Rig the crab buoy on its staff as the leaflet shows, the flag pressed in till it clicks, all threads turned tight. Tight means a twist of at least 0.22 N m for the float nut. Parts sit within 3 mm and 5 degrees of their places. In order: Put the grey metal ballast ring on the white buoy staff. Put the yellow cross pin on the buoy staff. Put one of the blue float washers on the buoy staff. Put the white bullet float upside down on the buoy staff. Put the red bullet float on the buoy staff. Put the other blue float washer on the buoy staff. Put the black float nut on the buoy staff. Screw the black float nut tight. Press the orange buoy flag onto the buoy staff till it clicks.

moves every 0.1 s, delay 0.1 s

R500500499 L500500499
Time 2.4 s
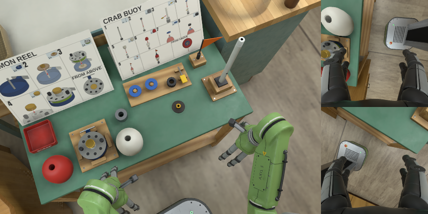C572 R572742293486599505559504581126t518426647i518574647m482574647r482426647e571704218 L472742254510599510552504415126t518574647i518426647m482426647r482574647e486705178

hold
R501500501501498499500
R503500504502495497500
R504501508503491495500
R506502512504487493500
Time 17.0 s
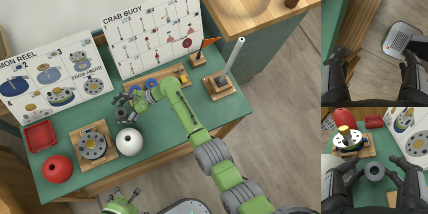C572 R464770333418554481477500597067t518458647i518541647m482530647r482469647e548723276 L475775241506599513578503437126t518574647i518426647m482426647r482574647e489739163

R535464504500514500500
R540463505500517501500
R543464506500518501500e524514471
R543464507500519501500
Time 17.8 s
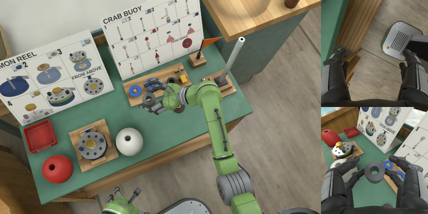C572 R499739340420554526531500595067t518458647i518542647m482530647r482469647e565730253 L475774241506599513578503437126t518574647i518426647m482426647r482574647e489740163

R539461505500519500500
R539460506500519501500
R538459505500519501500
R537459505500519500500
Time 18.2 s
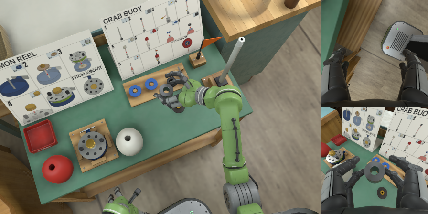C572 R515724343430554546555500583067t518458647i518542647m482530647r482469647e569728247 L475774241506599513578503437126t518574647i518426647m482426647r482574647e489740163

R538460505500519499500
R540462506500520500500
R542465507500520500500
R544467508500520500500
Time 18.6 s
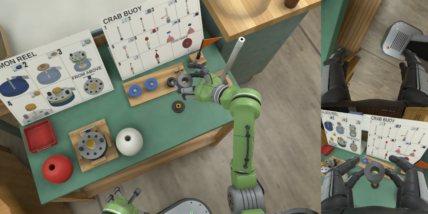C572 R530711345443554562574501568067t518458647i518542647m482530647r482469647e571724246 L475774241506599513578503437126t518574647i518426647m482426647r482574647e489740163

R545468508500519499500
R546469509501520499500
R546470510501520499500
R547471510500520500500e505490514
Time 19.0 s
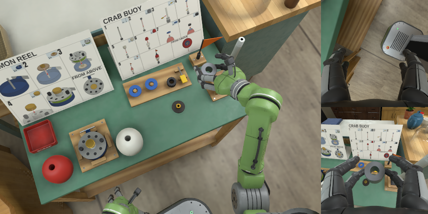C572 R549699350462554575589500545067t518458647i518542647m482530647r482469647e572719248 L475774241506599513578504437126t518574647i518426647m482426647r482574647e489740163

R547472510500520500500e506492519
R547474510500519499500e506491519
R540478508500516499500e505491516
R532482506500513500500
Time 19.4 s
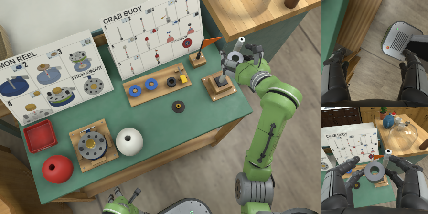C572 R568689354482555582598500521067t518458647i518542647m482530647r482469647e575715255 L476774241506599513578503437126t518574647i518426647m482426647r482574647e489740163

R518489502500508500500
hold
hold
hold
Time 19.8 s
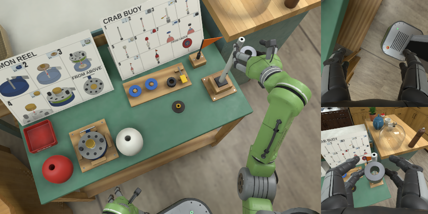C572 R573687355488555583599500514067t518458647i518542647m482530647r482469647e576714256 L476774241506599513578504437126t518574647i518426647m482426647r482574647e489740163

hold
hold
hold
R499498498
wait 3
R499484501501500500500e500493512
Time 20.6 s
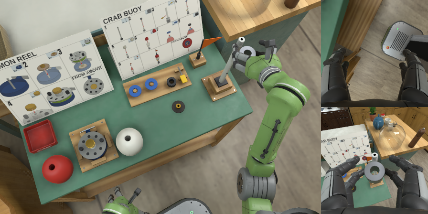C572 R573687355488555583599500514067t518458647i518542647m482530647r482469647e575714256 L476774241506599513578504437126t518574647i518426647m482426647r482574647e489740163

R498471507e501486523
R497473518
R496486527
R496496529
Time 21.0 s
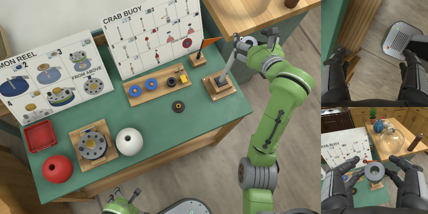C572 R571679364488554583599500514067t518458647i518542647m482530647r482469647e575708266 L476774241506599513578504437126t518574647i518426647m482426647r482574647e489740163

R496501525
R498507514
R499510504
R500511498
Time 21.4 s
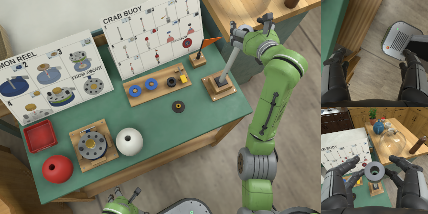C572 R571683371488554583599500514067t518458647i518542647m482530647r482469647e575707270 L476774241506599513578504437126t518574647i518426647m482426647r482574647e489740163

R499511497
R499519498
R499527499
R500537499
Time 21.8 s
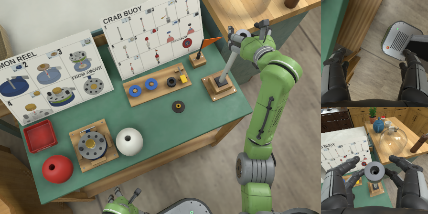C572 R570692371488554583599500514067t518458647i518542647m482530647r482469647e575713266 L476774241506599513578504437126t518574647i518426647m482426647r482574647e489740163

R500543498
R500546497
R500546497
R500546498e499526482 Le500499500
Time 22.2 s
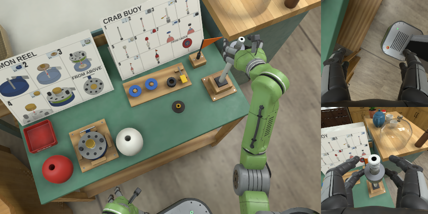C572 R571712370488554583599500514067t518458647i518542647m482530647r482469647e574723258 L476774241506599513578504437126t518574647i518426647m482426647r482574647e489740163

R499547498
R499546498
R500545498
R500546498
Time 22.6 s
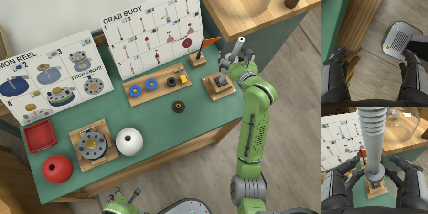C572 R570729370488554583599500514067t518458647i518542647m482530647r482469647e574732251 L476774241506599513578503437126t518574647i518426647m482426647r482574647e489739163

R500546498
R500547497
R500546498
R500543498
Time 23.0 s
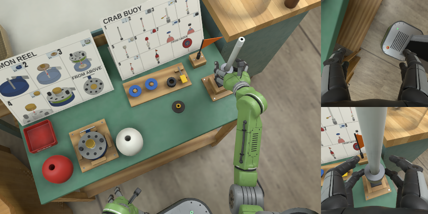C572 R570749370488554583599500514067t518458647i518542647m482530647r482469647e573738245 L476774241506599513578504437126t518574647i518426647m482426647r482574647e489740163

R500539498
R500530498
R500519498
R499507498
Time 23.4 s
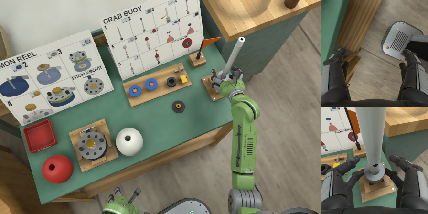C572 R571763370488554583599500514067t518458647i518542647m482530647r482469647e573741242 L476774241506599513578504437126t518574647i518426647m482426647r482574647e489740163

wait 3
R500499499m500484496r500516496
Rm500495499r500505499
Rt500499500m500501500r500499500
Rt500498500i500502500m500501500r500499500
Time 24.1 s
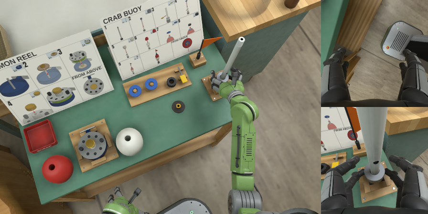C572 R570763370488554583599500514071t518456647i518543647m482533647r482467647e573741242 L475774241506599513578504437126t518574647i518426647m482426647r482574647e489740163

Rt500497500i500503500m500502500r500498500
Rt500497500i500504500m500502500r500498500
Rt500495500i500505500m500506500r500494500
Rt500498500i500502500m500510500r500490500
Rt500501500i500499500m500510500r500490500
Rt500503500
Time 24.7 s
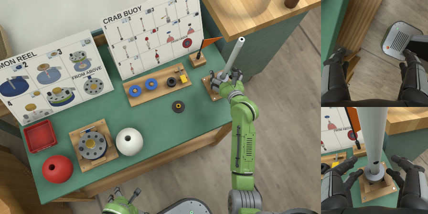C572 R570763370488554583599500514075t518454647i518546647m482542647r482458647e573741242 L475774241506599513578504437126t518574647i518426647m482426647r482574647e489740163

R501499496m500503499r500497499
R502498483
R504496471
R503496475
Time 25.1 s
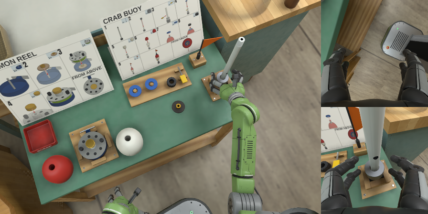C572 R571763363488554583599500514073t518456647i518545647m482544646r482456646e573741236 L476775241506599513578503437126t518574647i518426647m482426647r482574647e489740163

R501497489
hold
hold
hold
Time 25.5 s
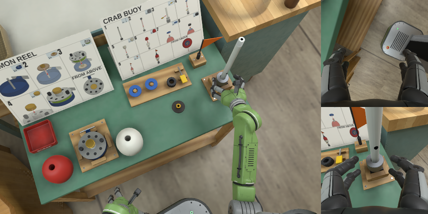C572 R571762362488554583599500514073t518456647i518545647m482544646r482456646e573741234 L475774241506599513578504437126t518574647i518426647m482426647r482574647e489740163

hold
R501499499
hold
hold
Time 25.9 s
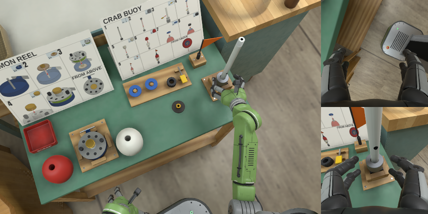C572 R572762362488554583599500514073t518456647i518545647m482544646r482456646e573741234 L475774241506599513578504437126t518574647i518426647m482426647r482574647e489740163

hold
R493498486500498500500t500505500i500495500m500494500r500506500
R485496473500494500500t500511500i500489500m500489500r500511500
R471495467499490500500t500512499i500488499m500488500r500512500
R461494472499488499500t500512499i500488500m500488500r500512500
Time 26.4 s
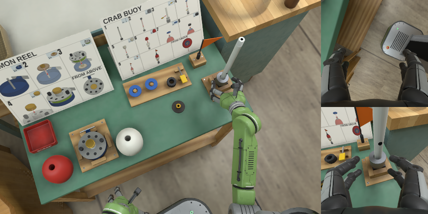C572 R565761354482555582598500521055t518465647i518536647m482535647r482465646e572741227 L476774241506599513578504437126t518574647i518426647m482426647r482574647e489740163

R457498483499489500500t500507500i500488500m500489500r500511500
R460502497498492500500t500510498i500486497m500486497r500514497
R466505516t500501500i500499500m500499500r500501500
R470508530498499500500t500502500i500496500m500497500r500503500
